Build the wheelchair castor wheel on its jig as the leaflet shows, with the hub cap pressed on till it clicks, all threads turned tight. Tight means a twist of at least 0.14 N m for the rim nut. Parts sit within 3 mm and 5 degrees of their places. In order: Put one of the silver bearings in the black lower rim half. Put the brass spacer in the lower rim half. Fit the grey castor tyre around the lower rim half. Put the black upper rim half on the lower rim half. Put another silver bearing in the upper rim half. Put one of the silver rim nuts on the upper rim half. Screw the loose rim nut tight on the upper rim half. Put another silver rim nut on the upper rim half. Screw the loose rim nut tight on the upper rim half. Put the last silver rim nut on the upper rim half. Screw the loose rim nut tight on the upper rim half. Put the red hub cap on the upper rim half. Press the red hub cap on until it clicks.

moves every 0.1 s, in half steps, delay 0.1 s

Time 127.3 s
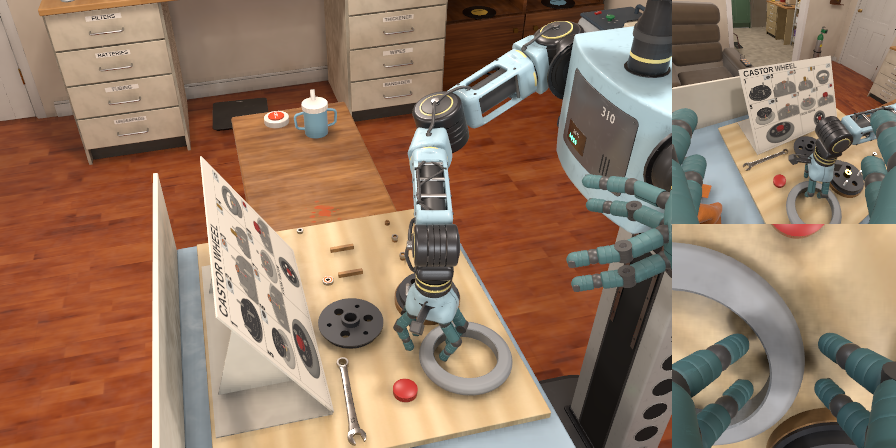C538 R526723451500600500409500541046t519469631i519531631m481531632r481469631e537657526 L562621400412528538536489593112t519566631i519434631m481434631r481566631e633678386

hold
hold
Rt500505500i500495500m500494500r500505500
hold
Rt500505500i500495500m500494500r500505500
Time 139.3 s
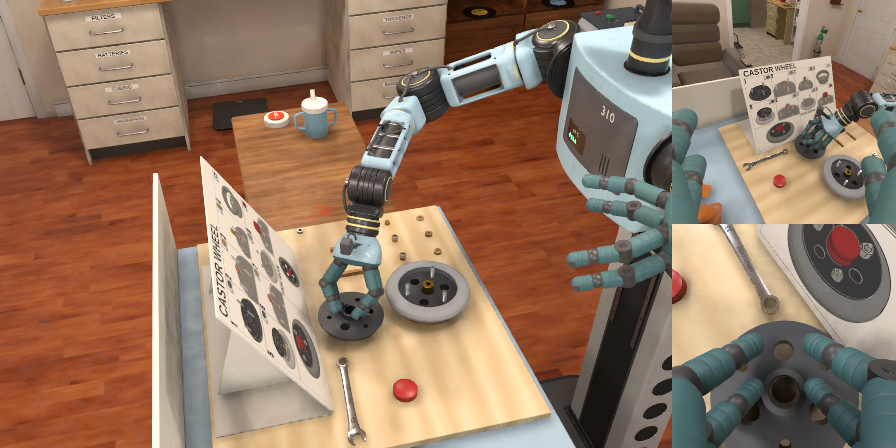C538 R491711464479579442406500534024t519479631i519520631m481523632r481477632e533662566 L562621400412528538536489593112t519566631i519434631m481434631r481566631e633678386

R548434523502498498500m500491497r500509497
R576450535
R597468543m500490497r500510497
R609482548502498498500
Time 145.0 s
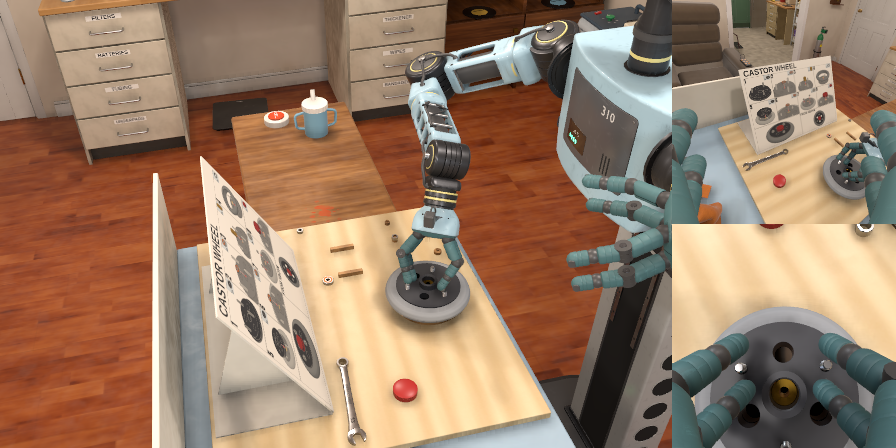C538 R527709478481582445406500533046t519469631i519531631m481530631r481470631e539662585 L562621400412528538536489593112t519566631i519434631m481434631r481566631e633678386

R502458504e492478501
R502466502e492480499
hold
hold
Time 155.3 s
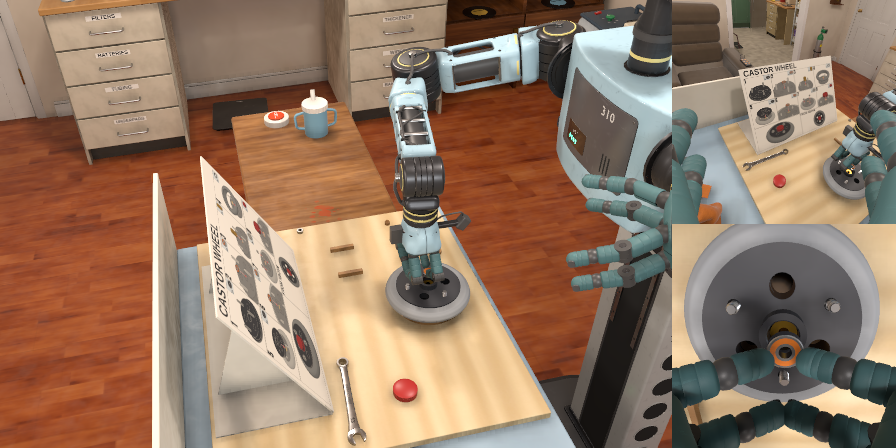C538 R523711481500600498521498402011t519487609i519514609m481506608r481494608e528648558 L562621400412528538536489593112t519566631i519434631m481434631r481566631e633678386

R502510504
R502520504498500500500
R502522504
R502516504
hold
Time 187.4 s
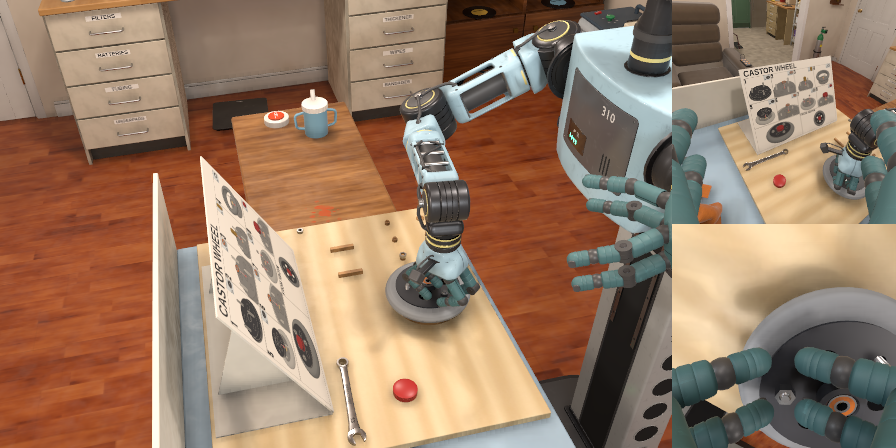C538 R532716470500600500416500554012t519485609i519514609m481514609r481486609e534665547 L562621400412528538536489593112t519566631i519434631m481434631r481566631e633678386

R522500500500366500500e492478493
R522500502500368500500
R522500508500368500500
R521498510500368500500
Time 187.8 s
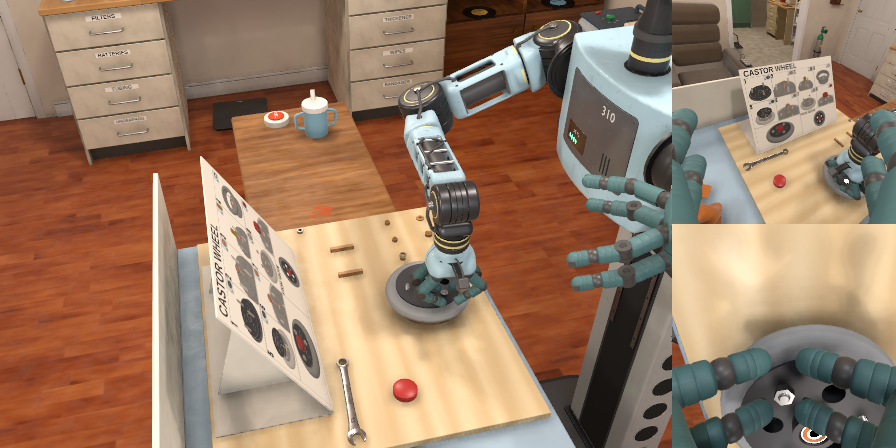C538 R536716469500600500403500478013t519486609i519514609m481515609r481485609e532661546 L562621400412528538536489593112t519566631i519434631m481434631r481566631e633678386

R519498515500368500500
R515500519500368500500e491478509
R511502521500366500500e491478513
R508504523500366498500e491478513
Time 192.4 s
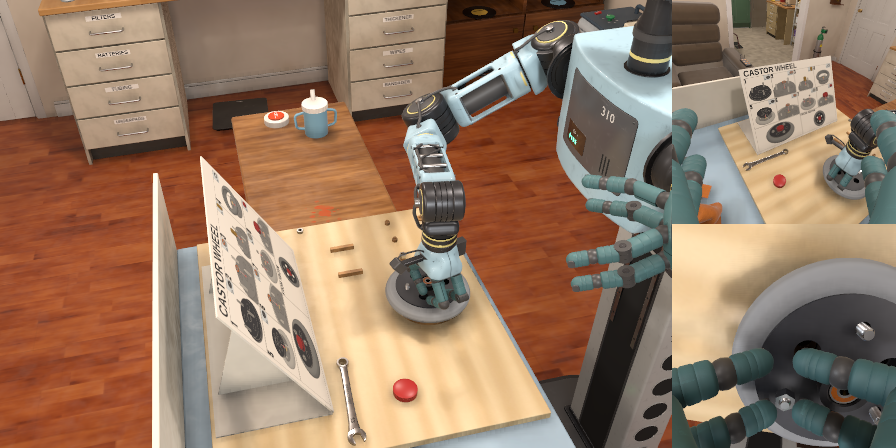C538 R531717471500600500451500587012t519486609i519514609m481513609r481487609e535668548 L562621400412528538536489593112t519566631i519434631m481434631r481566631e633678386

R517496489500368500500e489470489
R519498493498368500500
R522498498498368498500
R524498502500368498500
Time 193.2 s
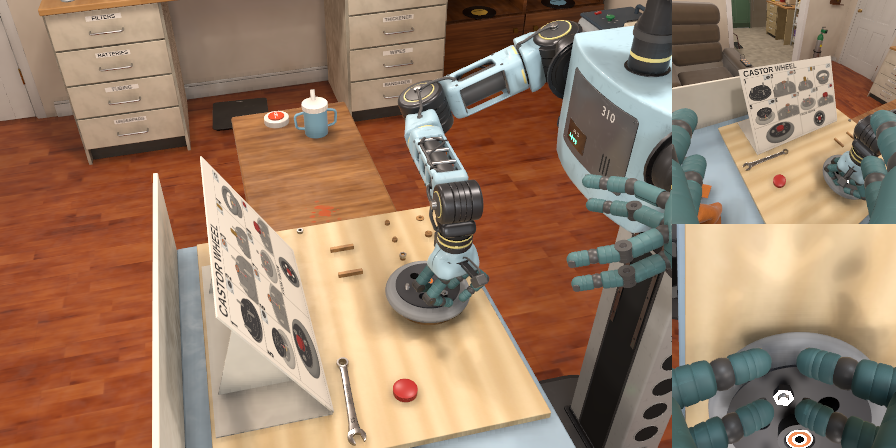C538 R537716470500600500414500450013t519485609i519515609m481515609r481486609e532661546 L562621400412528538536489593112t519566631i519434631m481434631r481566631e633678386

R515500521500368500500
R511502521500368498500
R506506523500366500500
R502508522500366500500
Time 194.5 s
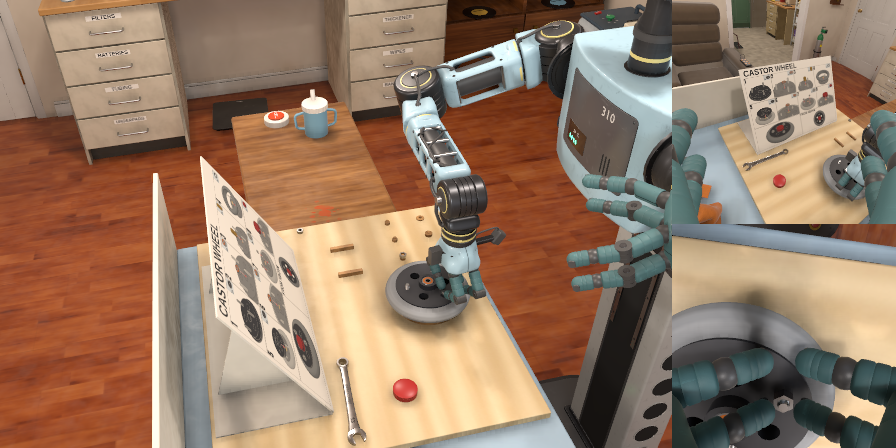C538 R539718475500600500533500406009t519488609i519513609m481512609r481488609e530655551 L562621400412528538536489593112t519566631i519434631m481434631r481566631e633678386

R502500500500508500500t500505500i500496500m500495500r500505499e498492496
R502500500500510500500t500505500i500496500m500500501r500499500e500498496
R502502498500520500500t500504500i500496500m500501500r500499500
R502502494500554500500i500496501
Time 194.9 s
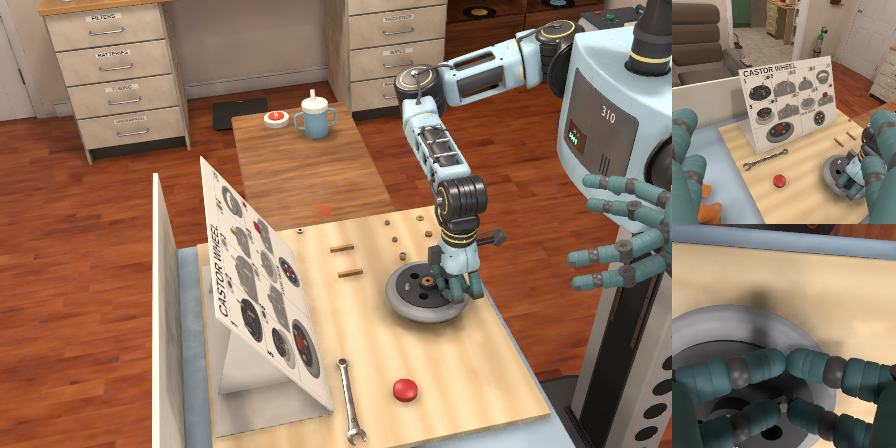C538 R539718475500600500526500403000t519494609i519508609m481510609r481490609e530655550 L562621400412528538536489593112t519566631i519434631m481434631r481566631e633678386

R503502488500590500500t500500499i500499499m500498499r500501499
R501500484500616500500t500501499i500498498m500497499r500503499
R497500482500626500500m500496499
R493500483500628500500t500502499e507518484
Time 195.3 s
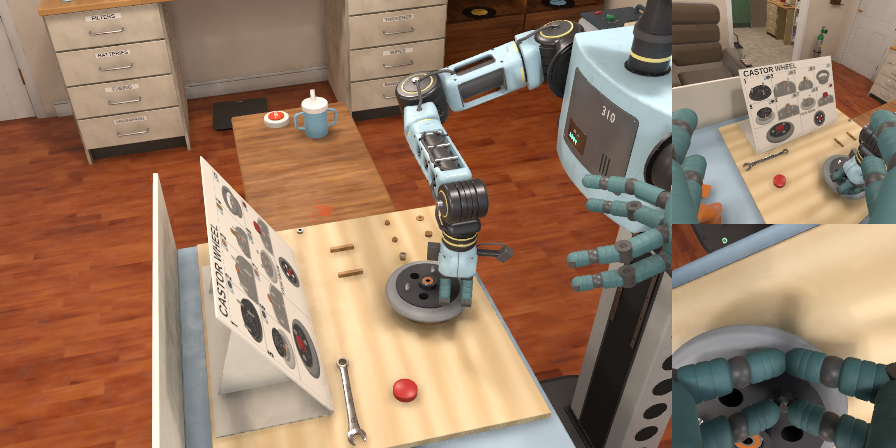C538 R539718473500600501476501403000t519494609i519508609m481510609r481489609e531657549 L562621400412528538536489593112t519566631i519434631m481434631r481566631e633678386

R491502485498628500500e507516486
R487502487498630500500
R485502491498630500500
R482502493500630500500
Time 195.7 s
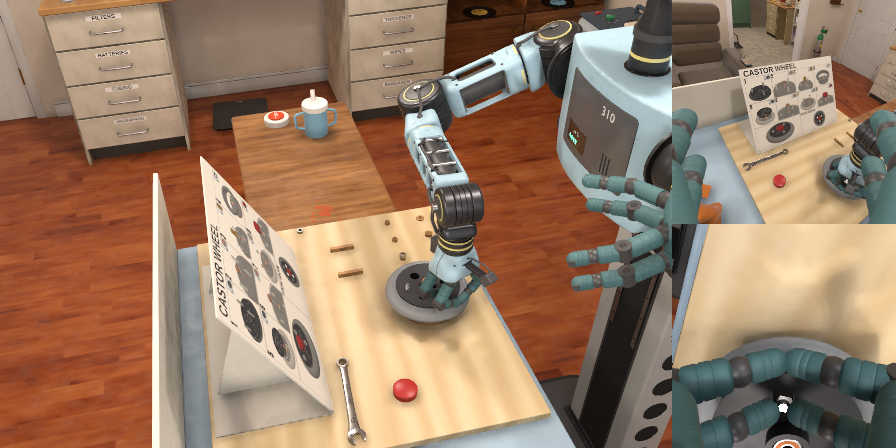C538 R537718470500600500410500456000t519495609i519508609m481510609r481489609e532661546 L562621400412528538536489593112t519566631i519434631m481434631r481566631e633678386

R482502497500630500500
R482502501500628500500e508518501
R482502505498628502500e508518505
R483502509500630502500e507518509
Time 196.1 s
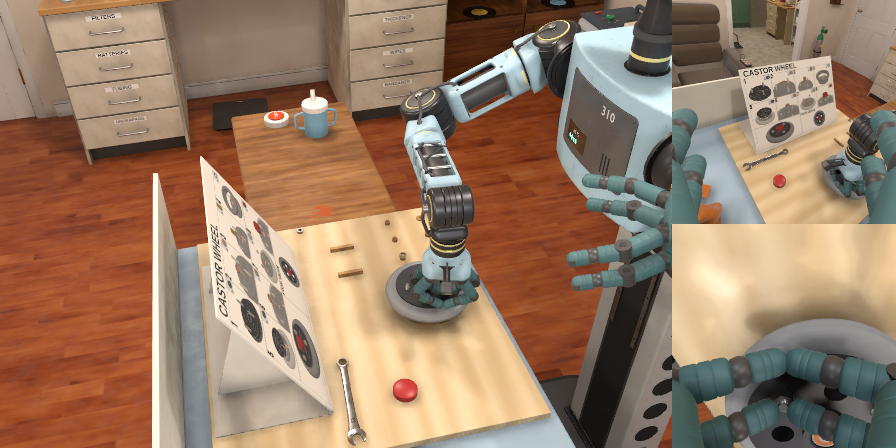C538 R534718469501600500402501521000t519495609i519508609m481510609r481489609e533664546 L562621400412528538536489593112t519566631i519434631m481434631r481566631e633678386

R485502511500630502500
R487502515500630500500
R489502515500622500500
R493502512500586502500
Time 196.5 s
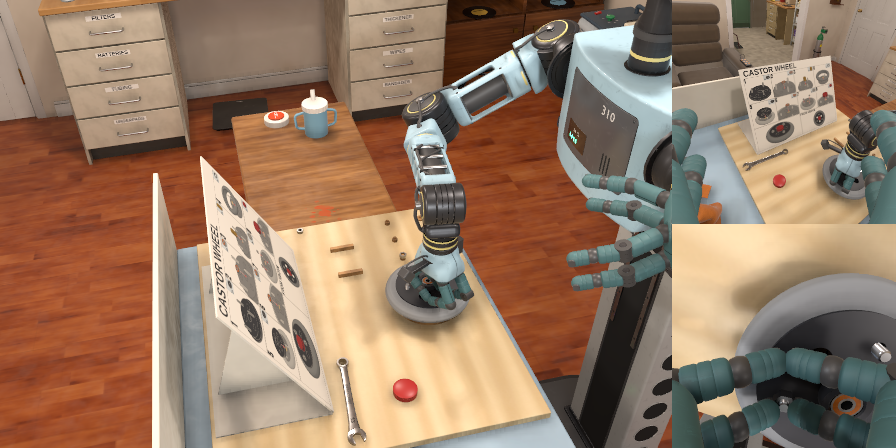C538 R531718471501600500445500583000t519495609i519508609m481510609r481489609e535667547 L562621400412528538536489593112t519566631i519434631m481434631r481566631e633678386

R497502508500546502500
Rt500501499i500499499
hold
hold
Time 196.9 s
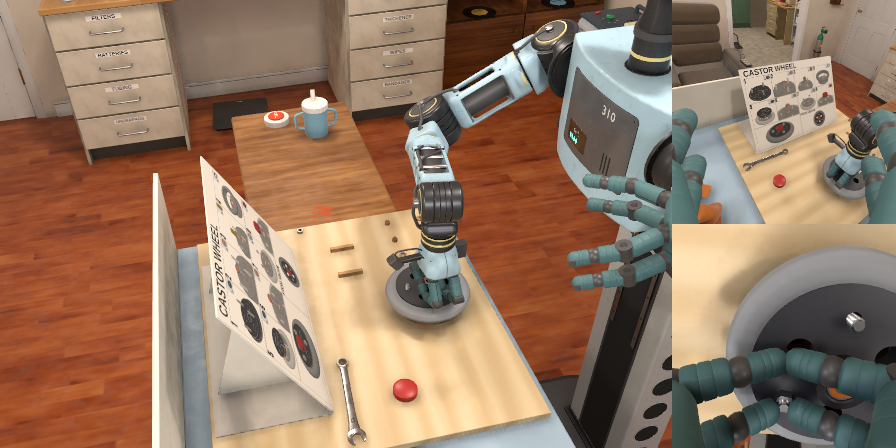C538 R530718473500600500471500596000t519495609i519508609m481510609r481490609e536670548 L562621400412528538536489593112t519566631i519434631m481434631r481566631e633678386

hold
R500500500t500500499i500499499m500497498
R500496498500492500500t500496500i500503500m500500499r500500499
R504492494500456500500t500492501i500506501m500503500r500497500
R509486489500414500500t500492501i500506501m500504500r500496500e487472489
R513488487498384500500m500504500e485468489
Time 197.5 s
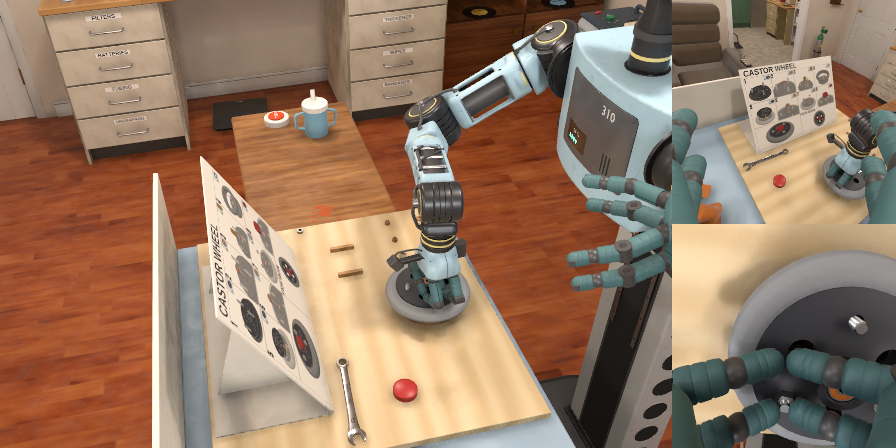C538 R530717472500600500458500591006t519489609i519512609m481511609r481488609e535668547 L562621400412528538536489593112t519566631i519434631m481434631r481566631e633678386

R517492489498370500500i500502500e487470489
R519496491498368500500e491476491
R520498495500368500500e491474491
R522500500500368500500
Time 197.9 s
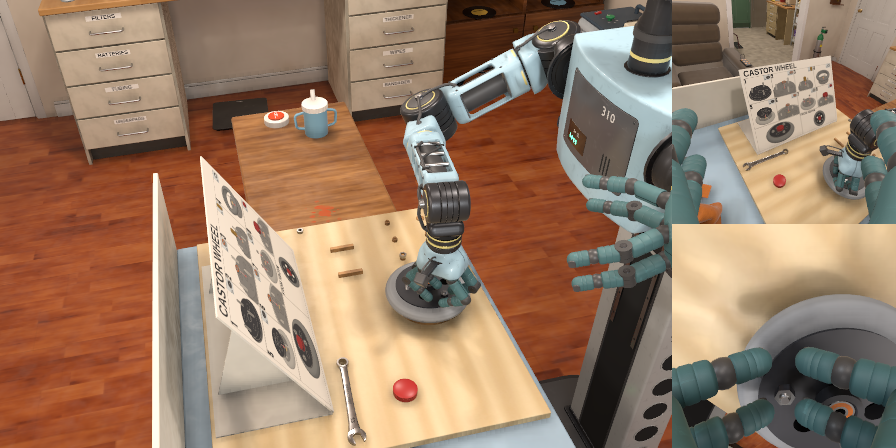C538 R533716470500600500411500545012t519486609i519514609m481514609r481486609e534665546 L562621400412528538536489593112t519566631i519434631m481434631r481566631e633678386

R522500502500366500500
R522498508500366500500
R521498512498368500500
R519500515500368500500
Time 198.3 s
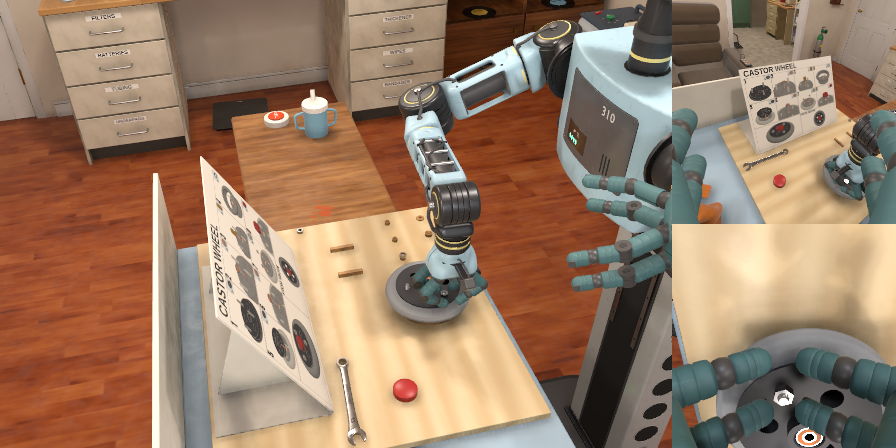C538 R537716470500600500409500458013t519486609i519514609m481515609r481486609e532660546 L562621400412528538536489593112t519566631i519434631m481434631r481566631e633678386

R517500517500368498500e491478509
R511502521500368500500e491476511
R509502521500366500500e491476513
R504508522500366500500e493482516
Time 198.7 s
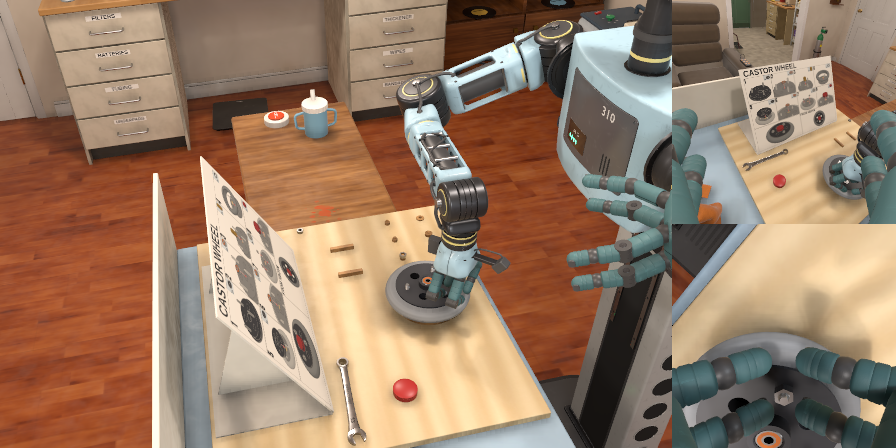C538 R539716472500600500457500410013t519486609i519514609m481515609r481486609e531658548 L562621400412528538536489593112t519566631i519434631m481434631r481566631e633678386

R500510522500374500500e493482514
R499508516500412500500e495488510
R499502510500454500500e498494504
hold
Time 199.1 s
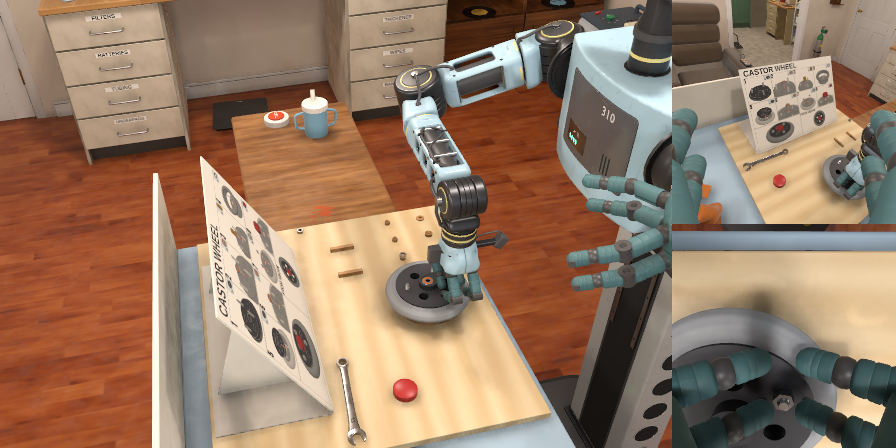C538 R539718475500600500527500404013t519486609i519514609m481515609r481486609e530654551 L562621400412528538536489593112t519566631i519434631m481434631r481566631e633678386

hold
R502500502
hold
hold
R502500504500490500500t500505500i500495500m500495500r500505500
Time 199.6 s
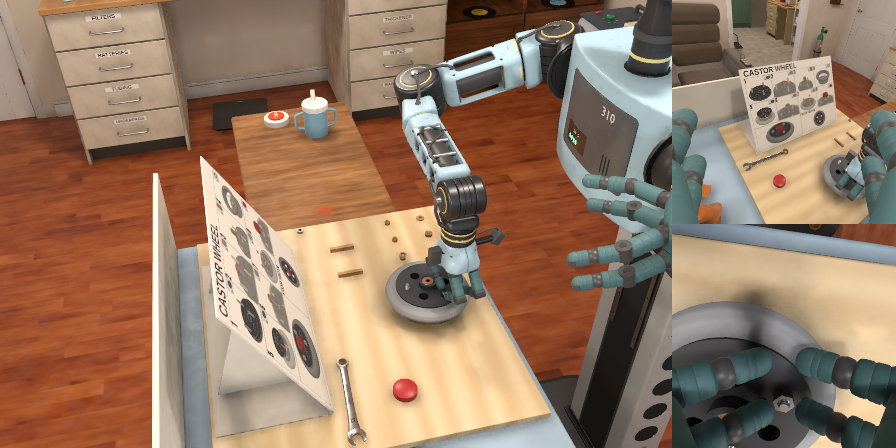C538 R539718475500600500534500406013t519486609i519514609m481515609r481486609e530654551 L562621400412528538536489593112t519566631i519434631m481434631r481566631e633678386

R502500506500480500500
R500500506500472500500t500505500i500495500m500495500r500505500
R500500506500472500500t500505500i500495500m500495500r500501500
R500500504500486500500t500505500i500495500m500500499
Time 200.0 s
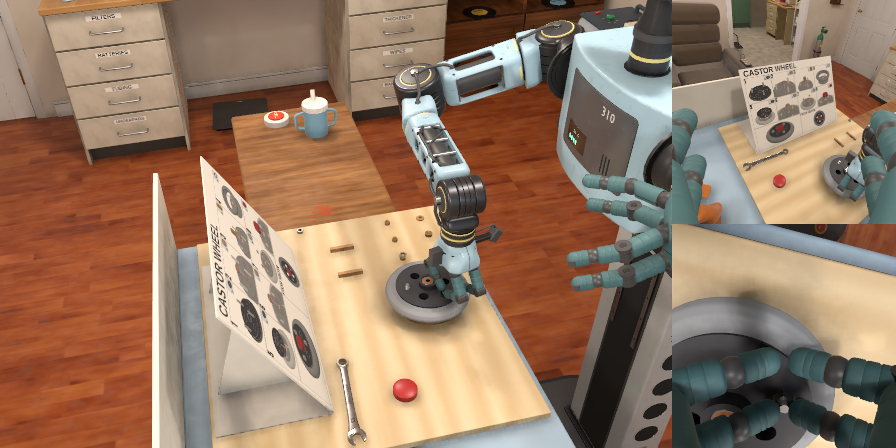C538 R539718476500600500545500411002t519491609i519510609m481510609r481490609e529654551 L562621400412528538536489593112t519566631i519434631m481434631r481566631e633678386

R502502502500506500500t500500499i500499499m500499499r500501499
R504502496500546500500t500501498i500497497m500496497r500505497
R505500488500584500500i500497498m500496499r500504499
R505500484500608500500t500505497i500494496m500492496r500508496
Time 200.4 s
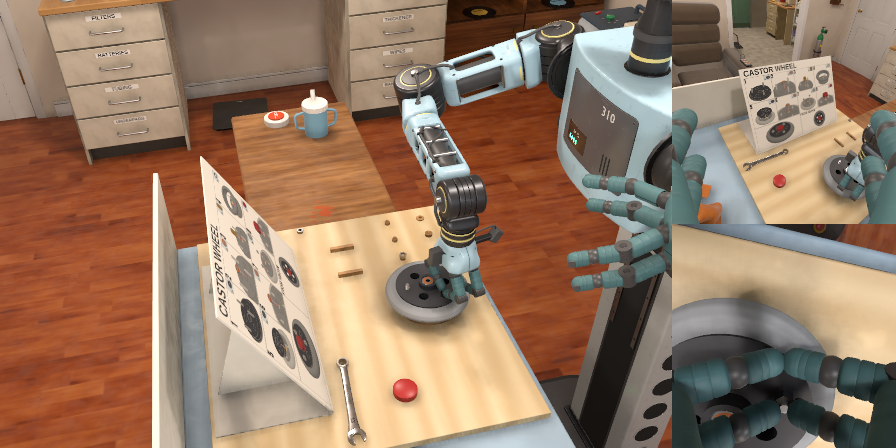C538 R539718476500600500535500406000t519493609i519507608m481510609r481490609e530654551 L562621400412528538536489593112t519566631i519434631m481434631r481566631e633678386

R501500482500618500500i500494496m500491495r500509495
R499502482500622498500t500501500i500499499m500496498r500504498e507516482
R495502484500624500500
R491502485500624500500
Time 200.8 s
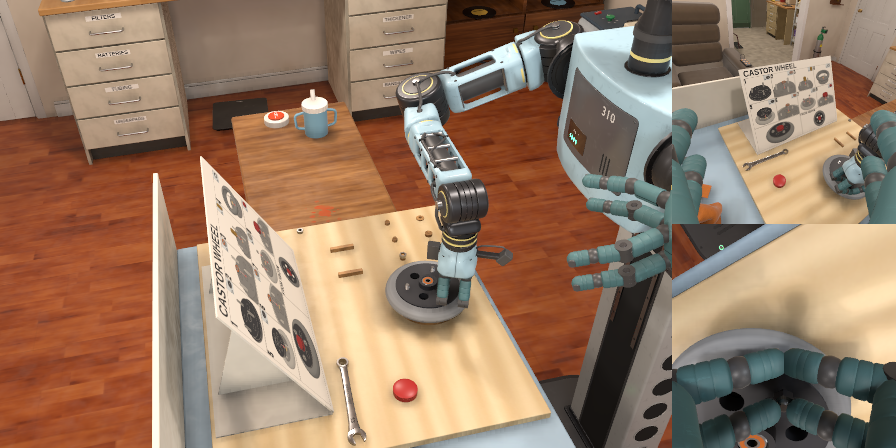C538 R539718472500600500467500406000t519494609i519506608m481509610r481490610e531658548 L562621400412528538536489593112t519566631i519434631m481434631r481566631e633678386

R489502487500622500500i500499499
R487502489498622500500
R484502493498622500500
R482502495498622500500e508518497
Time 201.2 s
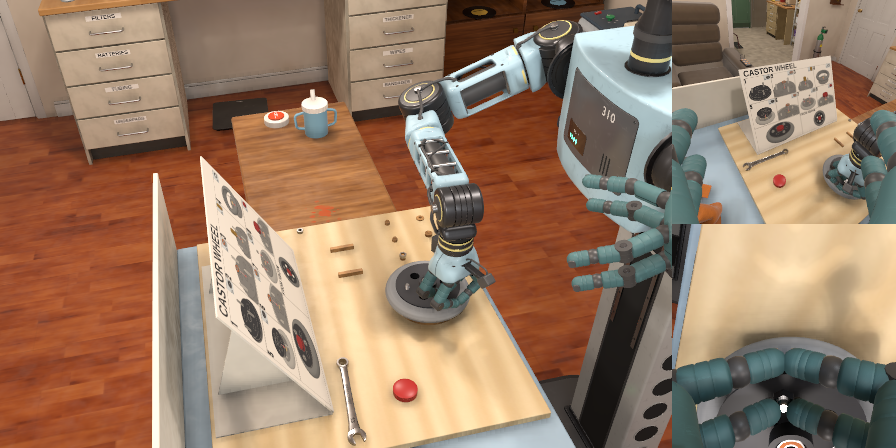C538 R537718470501600500409501460000t519494609i519507609m481509609r481490610e533662546 L562621400412528538536489593112t519566631i519434631m481434631r481566631e633678386

R482502499500622500500e506514496
R482502503500624500500
R484502505500616500500
R490502505500582502500
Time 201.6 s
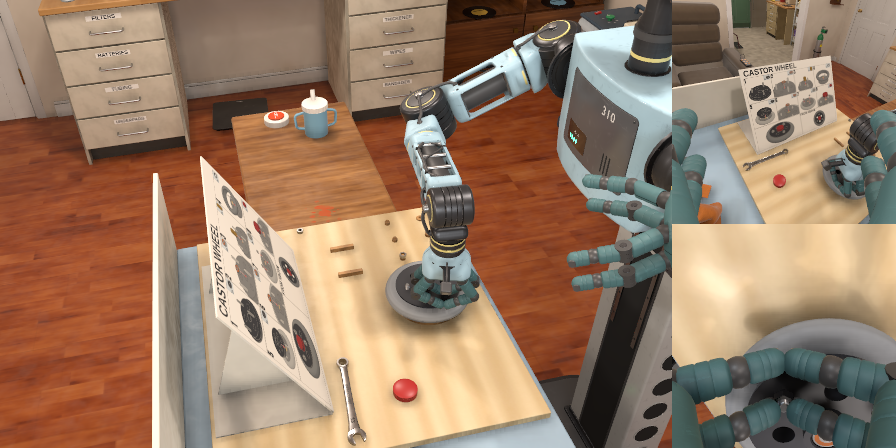C538 R534718469501600500402501522000t519494609i519507609m481509609r481490610e533664546 L562621400412528538536489593112t519566631i519434631m481434631r481566631e633678386

R496502504500544502500
hold
hold
hold
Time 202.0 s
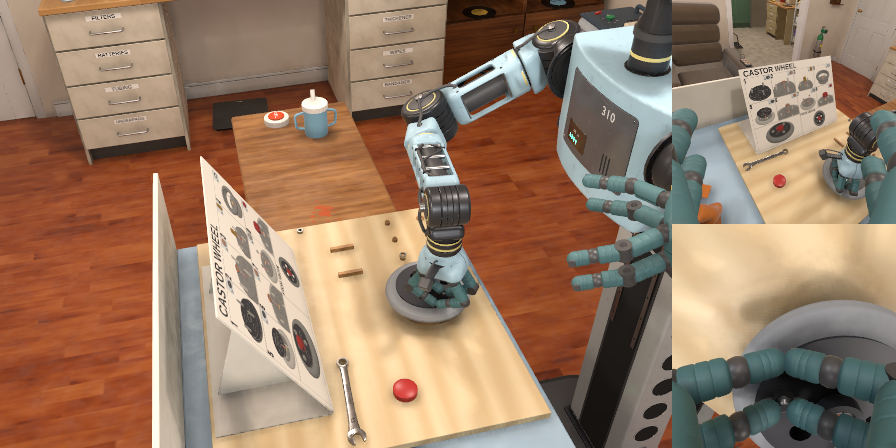C538 R532718470500600500412500547000t519494609i519507609m481509609r481490609e534666546 L562621400412528538536489593112t519566631i519434631m481434631r481566631e633678386

hold
R502500500t500500499i500499499m500497498
R502496500t500496500i500503500m500500499r500500499
R502488500t500493500i500507500m500504499r500497499
R502482500500494500500t500493501i500507501m500505500r500495500
R508482503500456500500
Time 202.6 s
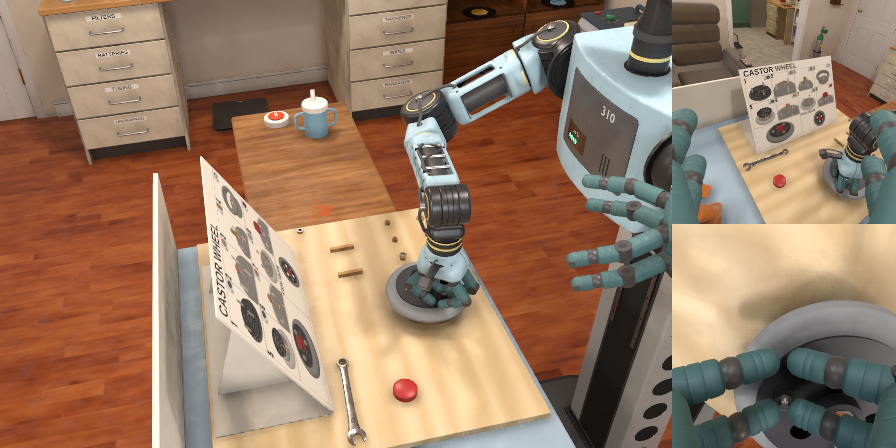C538 R532717470500600500412500547006t519489609i519511609m481511609r481489609e534666546 L562621400412528538536489593112t519566631i519434631m481434631r481566631e633678386

R516488505500412500500
R520494507498382500500t500499500i500501500m500501500e490476505
R517498511498370500500
R515500513500368500500
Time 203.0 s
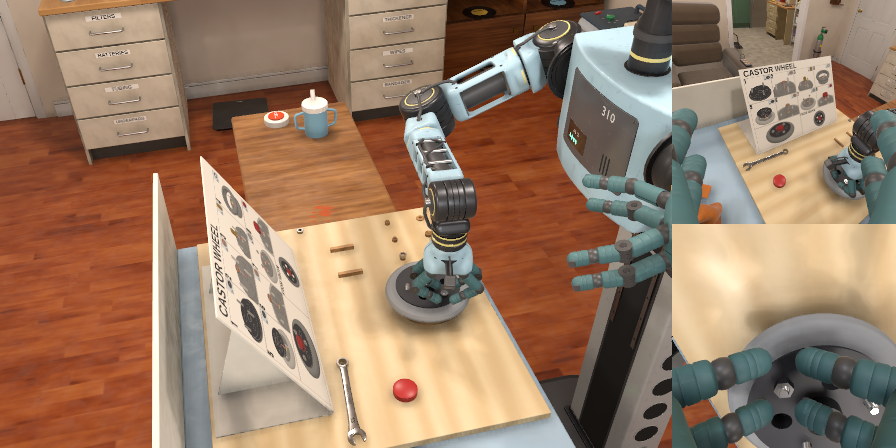C538 R535715470500600500400500498012t519486609i519514609m481514609r481485609e533663546 L562621400412528538536489593112t519566631i519434631m481434631r481566631e633678386

R511500515500366500500
R507498515500366500500
R503498516500366500500
R499498514500366500500e491476507
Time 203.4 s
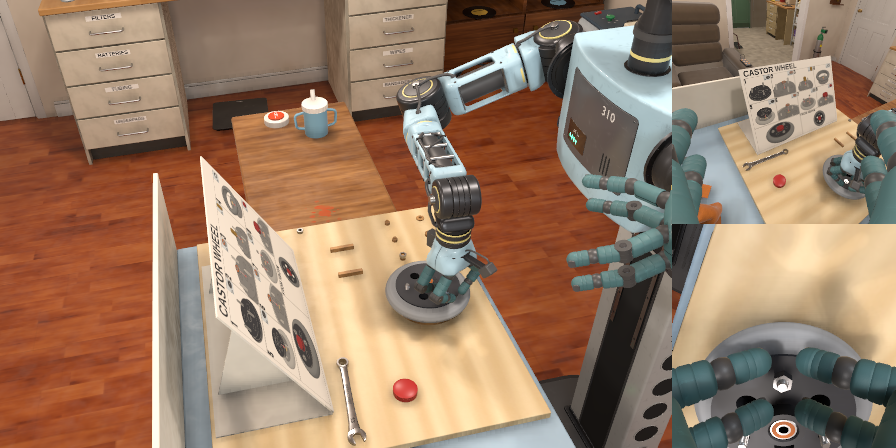C538 R536715472500600500432500427013t519485609i519514609m481514609r481485609e531659548 L562621400412528538536489593112t519566631i519434631m481434631r481566631e633678386

R497500512500366500500e492474505
R495500510500366500500e492474501
R494500506500366500500
R494498504500366500500
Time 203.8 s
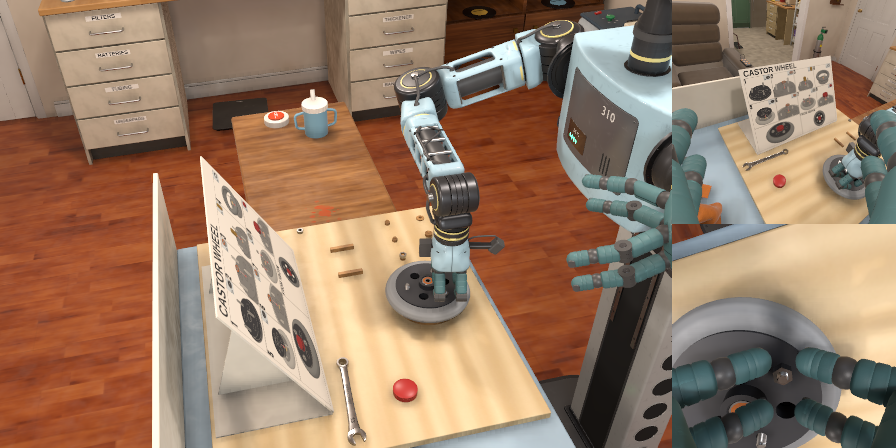C538 R535715474500600500515500401013t519485609i519514609m481514609r481485609e530654550 L562621400412528538536489593112t519566631i519434631m481434631r481566631e633678386

R494498500500366500500
R496498498500366500500
R498498496500366502500
R502500494500366502500e497478486
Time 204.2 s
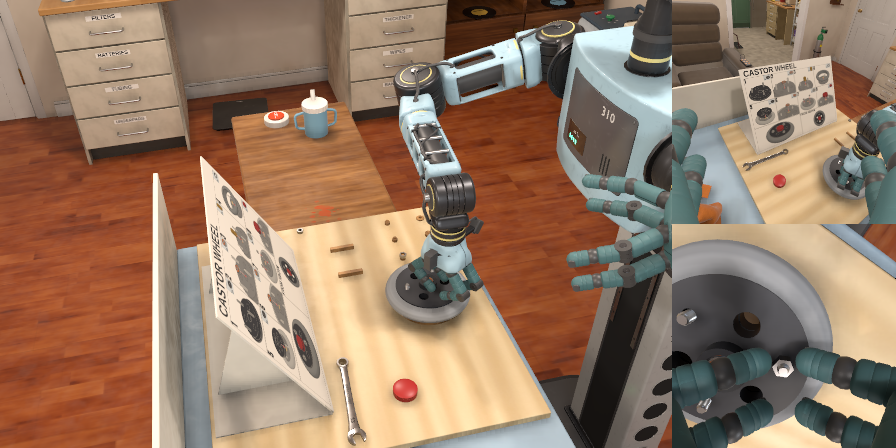C538 R534715473500600500575500434013t519485609i519514609m481514609r481485609e529653550 L562621400412528538536489593112t519566631i519434631m481434631r481566631e633678386

R505500492500364500500
R507498492500364500500
R510498497500366500500
R514498499500366500500
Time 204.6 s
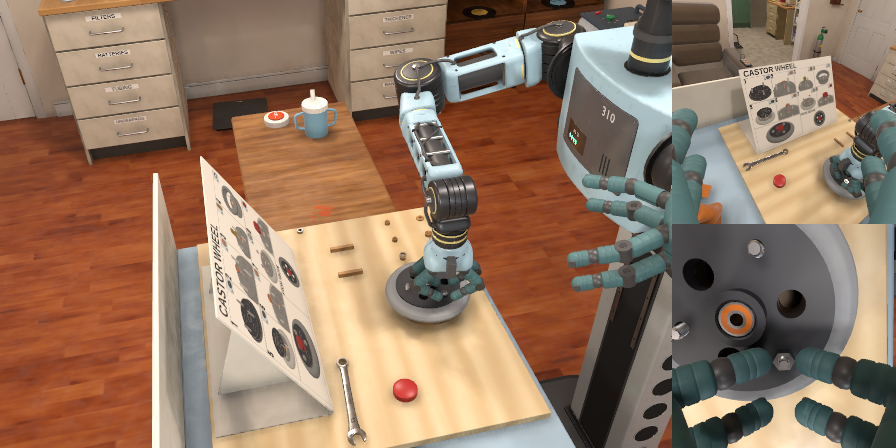C538 R535715472500600500600500509013t519485609i519514609m481514609r481485609e529650547 L562621400412528538536489593112t519566631i519434631m481434631r481566631e633678386

R516498501500366500500
R518500505498366500500e498486498
R517500509498366500500
R515500515498366500500
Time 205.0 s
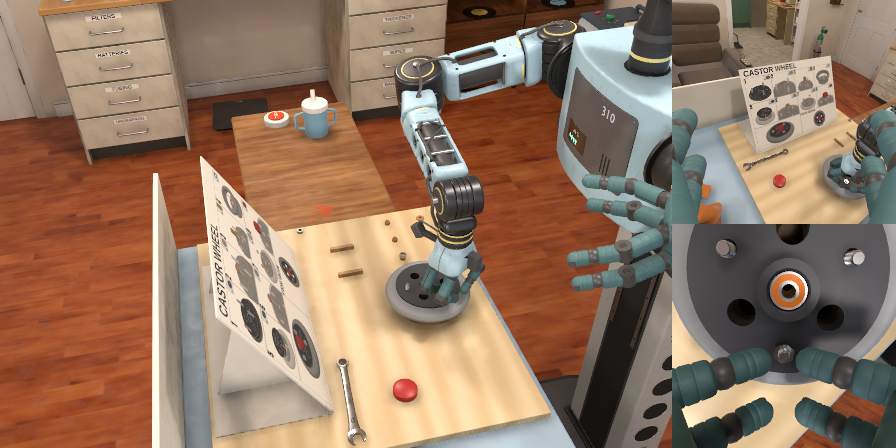C538 R537715472500600500562500578013t519485609i519514609m481514609r481485609e529648547 L562621400412528538536489593112t519566631i519434631m481434631r481566631e633678386

R513500517500374500500
R511504515500410500500
R505508508
R502514504
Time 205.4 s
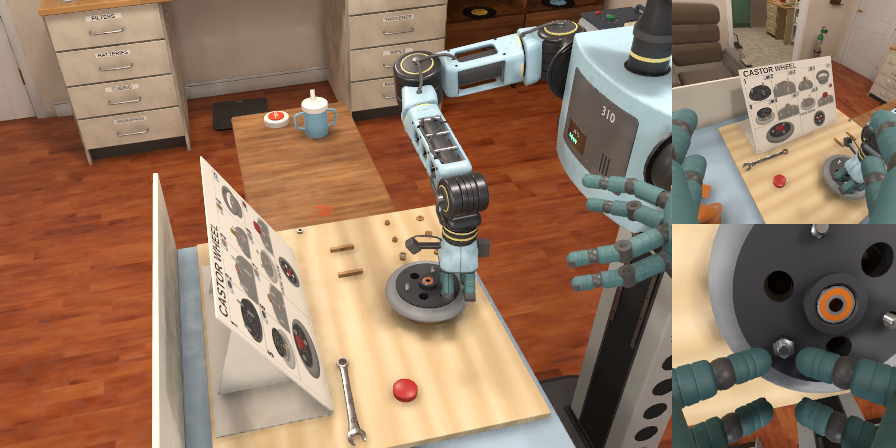C538 R539716474500600500501500600013t519485609i519514609m481514609r481485609e528646548 L562621400412528538536489593112t519566631i519434631m481434631r481566631e633678386

R502516502500496500500
R502512502
hold
hold
